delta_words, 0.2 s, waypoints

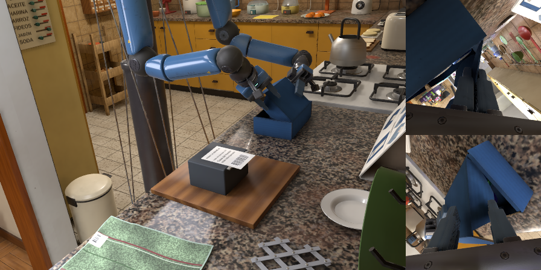R 181 417 1100, 56 73 38, -74 66 -17, 44. L 295 448 1213, -29 30 -91, 53 -75 -41, 8. Base. Camera 542, -3 43 90, 100 8 0

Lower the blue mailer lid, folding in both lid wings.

R left 3 away 1 tipnear 1 cw 1 tipright 1 open 17 L left 1 down 2 tipnear 1 tipright 2 close 8 B500500500
